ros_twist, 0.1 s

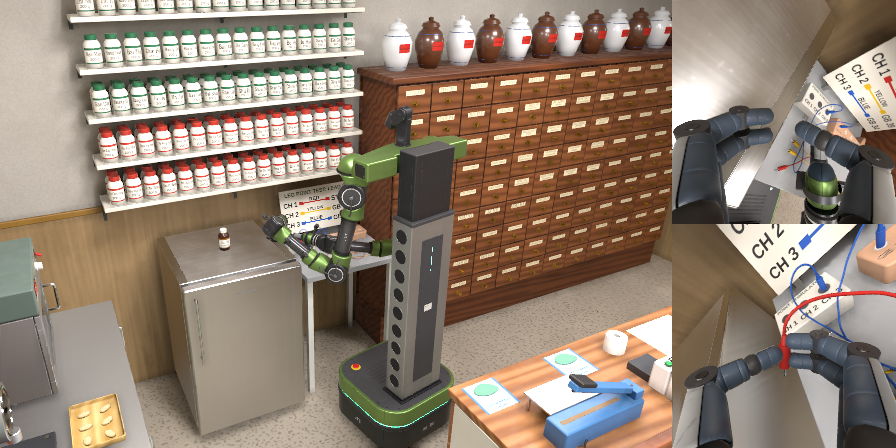R 537 195 117, 90 -12 -42, -35 -77 -54, 3, tips 0 -10 126, 12 10 130, -12 11 130. L 496 359 214, 65 -24 -73, 26 -83 50, 21, tips 0 20 130, 12 -18 130, -12 -18 131. Base. Camera -1659 1605 1385, 73 -54 -41, -60 -80 0

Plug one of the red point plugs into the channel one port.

right_twist: {linear: {x: 0.145, y: 0.000, z: -0.016}, angular: {x: -0.92, y: -0.40, z: 0.11}}
right_gripper: {position: 0.000}
right_thumb: {thumb_x: 0.000, thumb_y: 0.000, thumb_z: 0.000}
right_index: {index_x: 0.000, index_y: 0.000, index_z: 0.000}
right_middle: {middle_x: 0.000, middle_y: 0.000, middle_z: 0.000}
left_twist: {linear: {x: 0.000, y: 0.000, z: 0.000}, angular: {x: 0.00, y: 0.00, z: 0.00}}
left_gripper: {position: 0.020}
left_thumb: {thumb_x: 0.000, thumb_y: 0.000, thumb_z: 0.000}
left_index: {index_x: 0.000, index_y: 0.000, index_z: 0.000}
left_middle: {middle_x: 0.000, middle_y: 0.000, middle_z: 0.000}
cmd_vel: {linear: {x: 0.000, y: 0.000}, angular: {z: 0.00}}
